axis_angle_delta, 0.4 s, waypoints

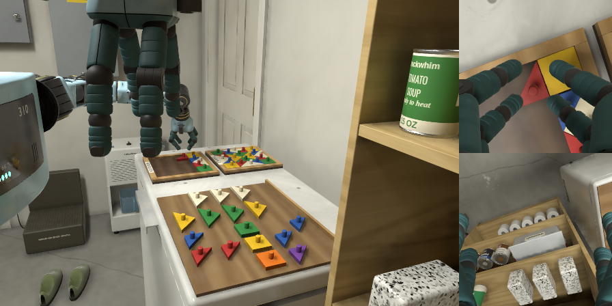R 406 -266 399, 0 0 -100, 0 100 0, 112, tips 19 -66 131, 19 66 131, -19 66 131, -19 -66 131. L 344 702 70, 1 42 -91, 100 -2 0, 22, tips 19 19 131, 19 -19 131, -19 -20 131, -19 20 131. Base. Camera 474 -575 473, 4 95 -32, 100 -3 2

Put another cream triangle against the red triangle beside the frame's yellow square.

right position: 0.0 0.0 0.0; rotation: 0.82 -0.57 0.01 0.1
left position: 5.5 -14.5 3.0; rotation: 0.01 0.01 1.00 21.8; gripper: 2.2; thumb: 0.0 0.0 0.0; index: 0.0 0.0 0.0; middle: 0.0 0.0 0.0; ring: 0.0 0.0 0.0
base: 0.0 0.0 0.0
